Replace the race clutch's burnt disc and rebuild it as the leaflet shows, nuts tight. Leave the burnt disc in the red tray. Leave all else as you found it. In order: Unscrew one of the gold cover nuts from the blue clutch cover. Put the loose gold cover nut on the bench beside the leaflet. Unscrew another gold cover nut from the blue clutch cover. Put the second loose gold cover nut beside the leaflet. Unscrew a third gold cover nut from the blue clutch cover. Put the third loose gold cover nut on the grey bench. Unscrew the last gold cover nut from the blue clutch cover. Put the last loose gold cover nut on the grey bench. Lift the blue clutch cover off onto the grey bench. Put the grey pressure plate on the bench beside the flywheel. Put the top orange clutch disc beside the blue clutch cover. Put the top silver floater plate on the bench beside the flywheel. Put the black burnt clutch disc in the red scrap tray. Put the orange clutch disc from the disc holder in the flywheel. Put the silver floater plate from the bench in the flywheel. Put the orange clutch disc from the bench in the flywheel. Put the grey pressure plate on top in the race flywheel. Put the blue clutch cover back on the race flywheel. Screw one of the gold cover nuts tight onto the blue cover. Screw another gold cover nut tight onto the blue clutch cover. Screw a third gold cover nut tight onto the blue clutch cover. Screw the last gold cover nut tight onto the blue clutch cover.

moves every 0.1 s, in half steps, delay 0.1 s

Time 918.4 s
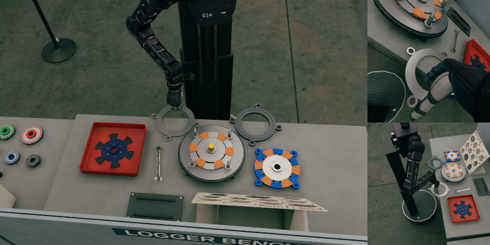C555 R471816498511594533481534408052t513480599i518549605m504540591r491538586l483532546e431743556

Rm500502506r500503506
Rm500503506r500503505
Rm499504505r499503505
Rm499504505r499503505
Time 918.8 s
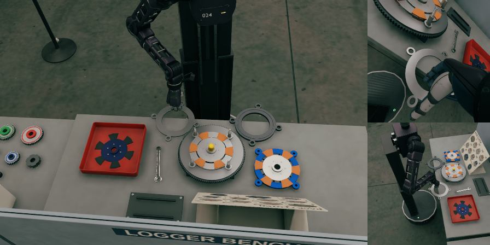C555 R471816498511594533481534408054t513480599i518549605m504543598r491541593l483532546e431743556

Rm499504505r499503505
Rm500504505r500504505
Rr500504504
Rr500504504
hold
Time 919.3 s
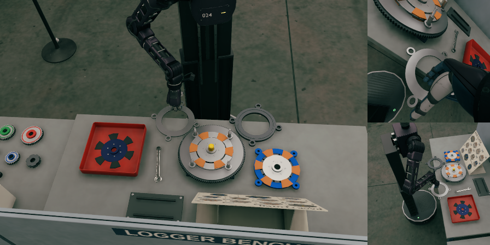C555 R471816498511594533481534408057t513480599i518549605m503549605r490548602l483532546e431743556

hold
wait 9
R503520501
R503538501
R503550503
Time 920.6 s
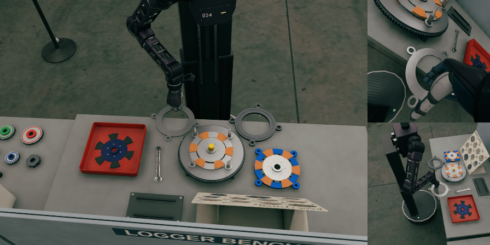C555 R471819499511594533480534408057t513480599i518549605m503549605r490549602l483532546e432744556

R503548503
R503538503
R503528501
R503522501
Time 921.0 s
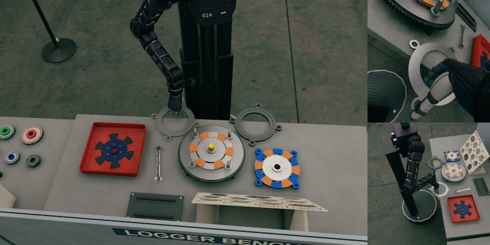C555 R472827499511594533481534408057t513480599i518549605m503549605r490549602l483532546e435746555

R503518501
R503512501
hold
hold
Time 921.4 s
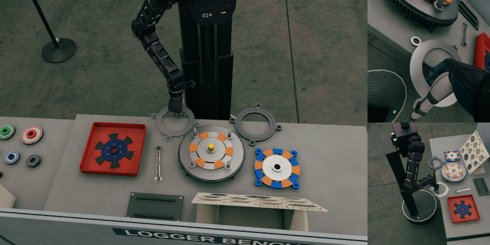C555 R472829500511594533481534408057t513480599i518549605m503549605r490549602l483532546e436747555

hold
R504508505508500499500
R506516510516500496500
R504516511526498494500
R504512509529498493500
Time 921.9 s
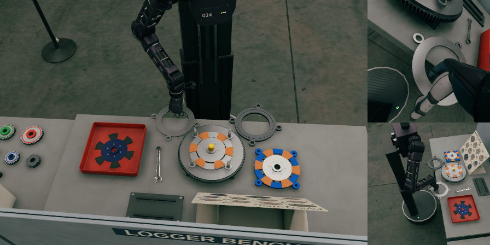C555 R472832502513590541482543411057t513480599i518549605m503549605r490549602l483532546e436748552

R503506503522498496500
hold
hold
hold
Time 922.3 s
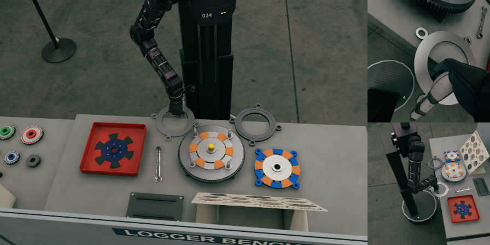C555 R473832502514586550483551416057t513480599i518549605m503549605r490549602l483532546e435749548

hold
hold
Ri499488495m501488492r501491496
hold
Ri500490495
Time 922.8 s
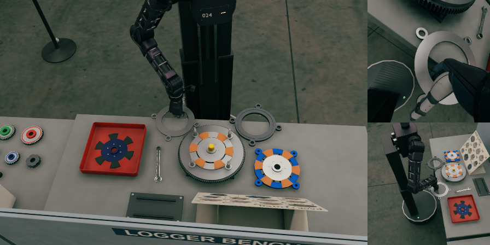C555 R473832502514586549483551416051t513480599i517543603m505543602r490545601l483532546e435749548

Ri500496497
hold
Ri500498498
Ri500498498
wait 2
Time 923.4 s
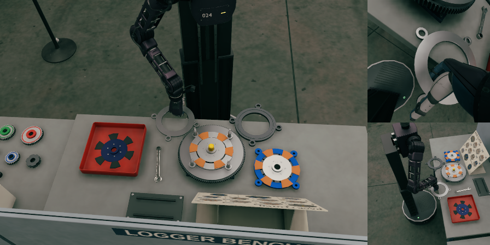C555 R473832502514586549483551416044t513480599i517535598m505537597r491540598l483532546e435749548

R502500499506502500500i501500500
R501502497512502497500i500501501
R501500497512502497500i500502502
R502496499507500497500
R503490501506500500500i500500501
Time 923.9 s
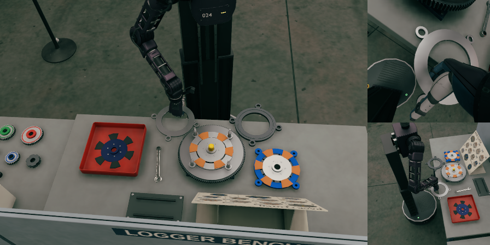C555 R473832502516582554483556419045t513480599i517537599m505537597r491540598l483532546e435749545

R502486499508500499500i500499500
R502484499508500499500i500498498
R501484497507500497500i499494496m499499499
R503486497507500497500i499492494m499498498
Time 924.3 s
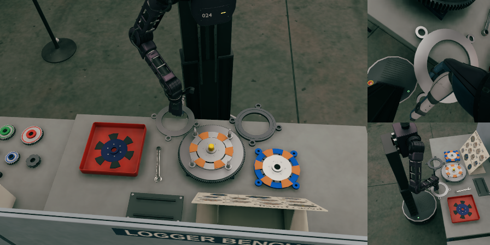C555 R473830503516580558484560422047t513480599i518539601m505538598r491540598l483532546e434749544

R503488497506500498500i500491493m500497497e488496485
R501490497504500499500i500491494m501496497e489496489
Rm501497497
R502498499i499495499m500498499
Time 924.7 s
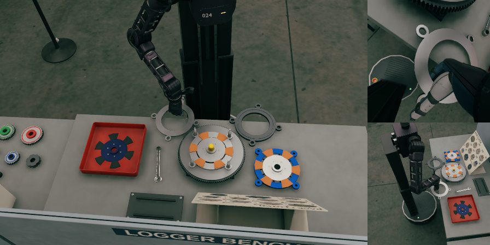C555 R473828503518577561485563424043t513480599i517534596m504536596r491540598l483532546e432749542

Ri500498501m500500501
Ri501502503m500502502
Ri501504503m500503503
Ri500504502m501504502
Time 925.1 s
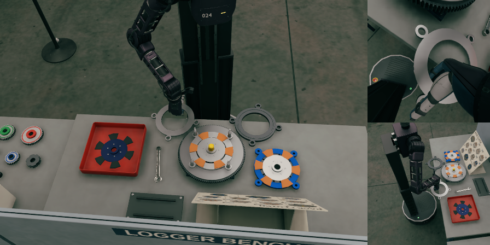C555 R473828503518577561485564424045t513480599i518536600m504537598r491540598l483532546e432749542

Ri499501499
Ri498499497m501499498r500500499
Ri498496496m500496496r500499498
R501496497502500499500i500492494m499493493r500497497
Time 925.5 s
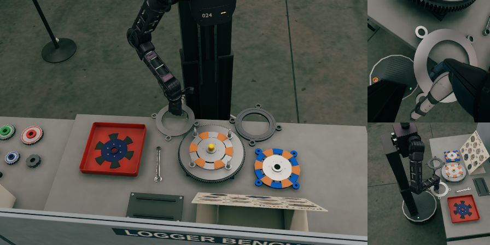C555 R473828503518577561485564424049t513480599i517541601m505541600r490541599l483532546e432749542

R501496497508500499500i501489493m499491492r500496497
R501496497510500498500i499488493m499490492r500496497
R501496497508500499500i498490495m501491494r500499500
Ri500494499m501494498r500502502
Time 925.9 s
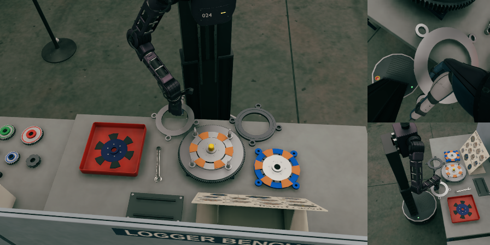C555 R473828503519574564485567427042t513480599i517533596m504535594r490538596l483532546e432749541

Ri500499502m500499503
R503498501i499507506m499505506
Ri499513506m498510507
Ri500512504m498512505
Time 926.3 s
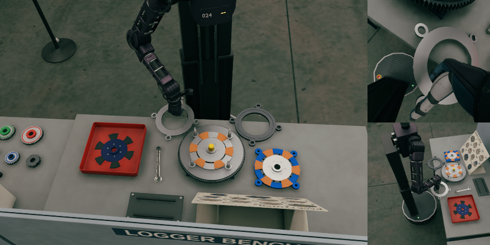C555 R473828503519573565485568428044t513480599i516536601m504536599r490540597l483532546e432749540

Ri503509501m499509501
Ri503504499m501504498r500497498
Ri502495496m502495495r501493496
Ri498485491m501489495r502489494
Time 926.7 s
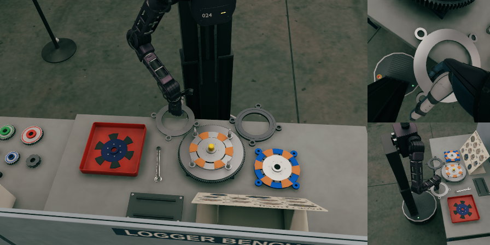C555 R473828503519573565486568428054t513480599i518547603m503546601r490544600l483532546e432749540

Ri498485492m501487494r502487492
Ri497488495m501488494r501488492
Ri497492498m501493496r500494495
Ri499491498m500500501r499501499
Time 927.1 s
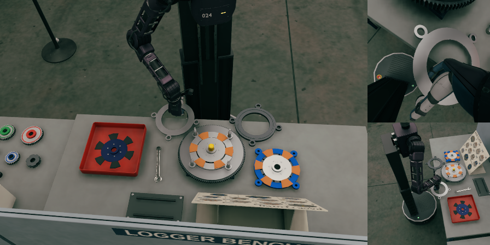C555 R473828503519573565486568428041t513480599i517533596m504534595r491533594l483532546e432749540

Ri500496500m500505503r497508504
Ri500502503m501509505r494514507
Ri499508504m500507503r496517508
Ri499509502m500501500r500505503
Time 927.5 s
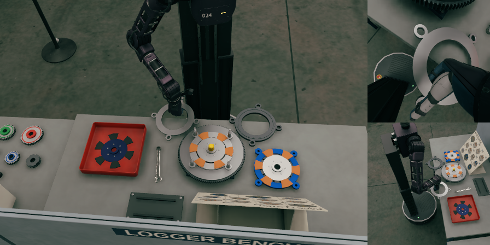C555 R473828503519573565485568428045t513480599i516535600m505539599r487543599l483532546e432749540

Ri501509501r503496499
Ri503508500m500493496r504491497
Ri503501498m501488492r502494497
Ri501493496m500485489r502494496
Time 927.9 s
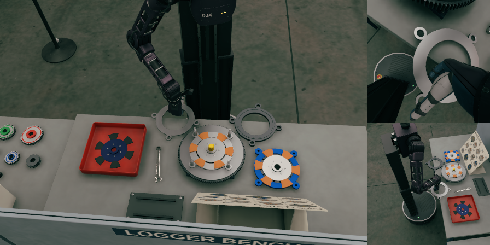C555 R473828503519573565485568428052t513480599i517545602m505543601r489544600l483532546e432749540

Ri499491497m499485488r501493495
Rm504487487r501497498
Ri499497500m503491490r500501501
Ri500498500m502496495
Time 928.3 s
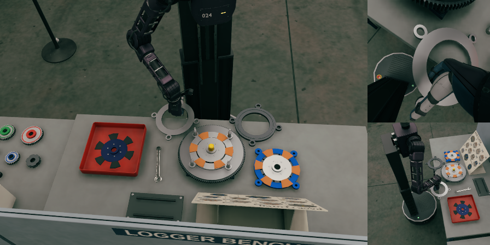C555 R473828503519573565485568428042t513480599i517538599m505531593r491537595l483532546e432749540

Ri500499500m499502501
R502498499m499508506r499502501
R502498499496500501500m500512508
R502496499490500502500m502510506
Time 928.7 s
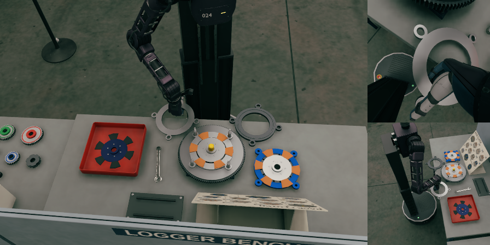C555 R473828503519573565485568428046t513479599i517537599m504539598r490540598l483532546e432749541

R502496499486500503500i499497499m501505504r500499500
R502496499485500506500i499493497m500497499r501497499
R502496499489500504500i499491495m499493496r501495498
Ri500488492m499493495r501494497
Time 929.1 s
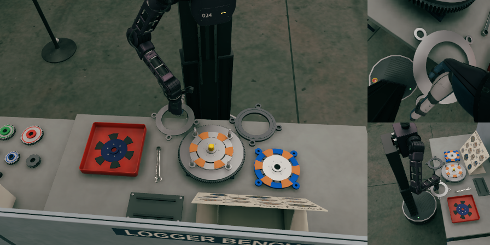C555 R473828503517578560484562423050t513480599i516539601m505545602r490542599l483532546e432748543

Ri499489492r501494497
Ri498491492m500498499r501496497
R502498499i499495495r500500499
Ri500500499m500499500r499505501
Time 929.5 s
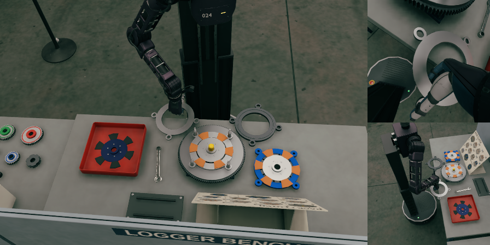C555 R473828503517580558484560422043t513480599i517532596m504538598r491536596l483532546e432748544

Ri500505503r498507503
Ri500507505r499504502
Ri498507505r500500501
Ri499503503m499498498
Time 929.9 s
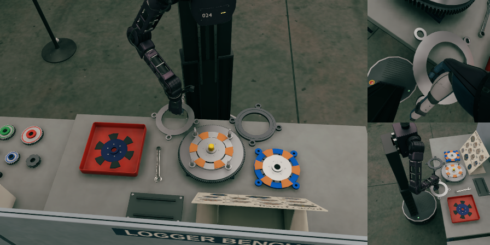C555 R473828503517580558484560422047t513480599i517538600m504539599r490542598l483532546e432748544

Ri500498500m500495495r501496499
Ri501492496m501493492r501494497
Ri500489493m502491491r501493497
Ri499490493m502491491r501495497
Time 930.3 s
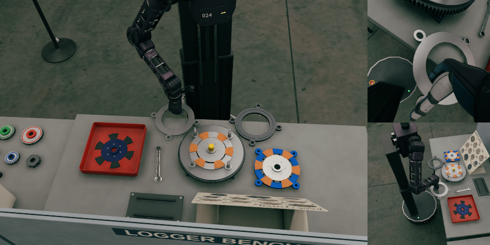C555 R473828503517580558484560422047t513479599i516539602m503539598r490540598l483532546e432748544

Ri498493494m501492493r500498498
Ri499497496m499494497r500502500
Ri501502500m500498501r499504502
Ri501508504m500502505r499504502
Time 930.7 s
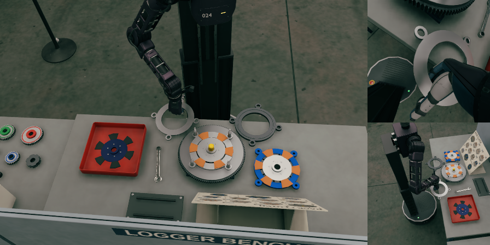C555 R473828502517580558484560422040t513479599i516531595m504533594r491537596l483532546e432748544

R502500499i502512507m501507507
R501508497i502511507m500508506
R500516496i498506504m499506502r501500500
R502518493i497497500m498501497r501497499
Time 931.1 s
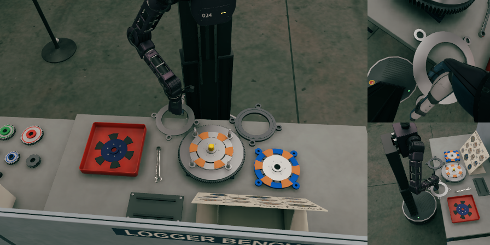C555 R473829503517580558484560422051t513479599i519545603m505542602r489543599l483532546e433749544

R502516493i498487495m499498495r502493497
R501516497i500490495m500495495r501493496
R500514500i500495497m501496498r500498498
Rm501495499r499502501
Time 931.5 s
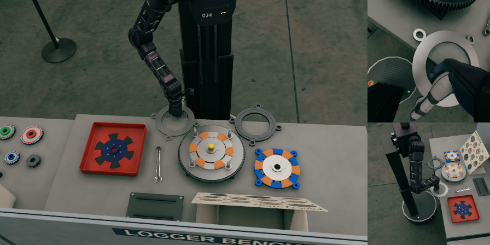C555 R473832502517580558484560422045t513479599i517535599m504539597r491536596l483532546e434750543

R501504497i500502500m500496500r499504502
hold
Rm500500501
Rm500502501
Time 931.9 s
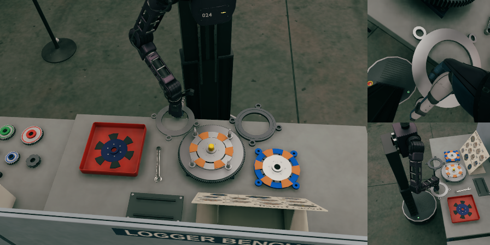C555 R472833502517580557484560421042t513479599i517534597m505535598r490540598l483532546e434750543

R501500504496496501500m500504501
R501500508494494502500m500505500
R500498511494494502500m499505499
R501494508m499500499
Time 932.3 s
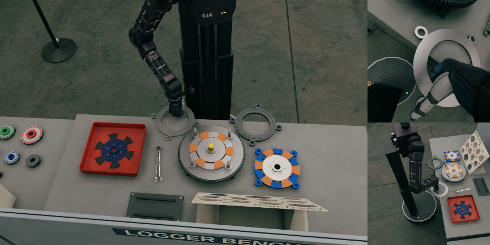C555 R472833503515582556485557419046t513479599i517536599m505539598r490540598l483532546e434749544

R503488503502500499500m500498500
R502484499506500498500
R501484497508500499500m500498500
R501484497508500499500i500497499
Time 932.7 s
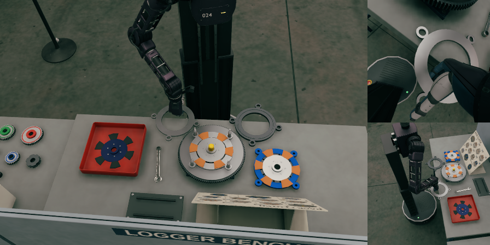C555 R472831504515581557486559421047t513480599i517539600m504539598r490540598l483532546e433748544

R501488497506500498500i500494498m500497498
R502492499504500499500i499491496m501495497
Ri498490495m501494496
Ri498490494
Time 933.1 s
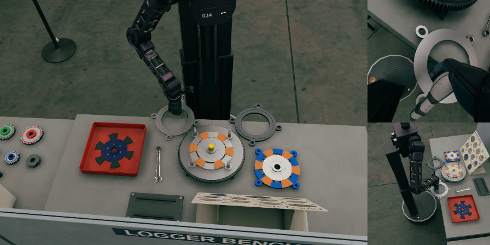C555 R472829504515579560486562423043t513480599i518534599m504536597r490540598l483532546e432748543

R504498499i498493495
Rt502497499i499498497m500500499
Rt500506503i500502499m500504501
Rt499515505i500507501m500507503
